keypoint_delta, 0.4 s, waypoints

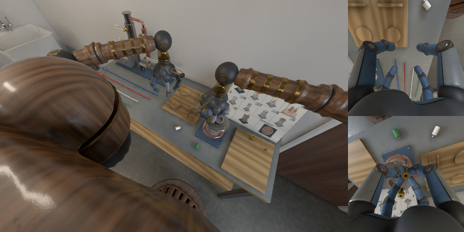R 196 581 398, 0 100 0, 11 0 99, 22, tips 0 -21 177, 21 0 177, 0 21 177, -21 1 177. L -49 557 593, 0 100 0, 21 0 -98, 84, tips 0 52 179, 52 0 179, 0 -52 179, -52 0 179. Camera 1605, 0 82 57, 100 0 0

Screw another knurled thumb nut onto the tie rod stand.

R500500500484499523516499475t500508496i489501494m500488494r511500494 L500500500501500495499500504t500500500i500500500m500499500r500500500
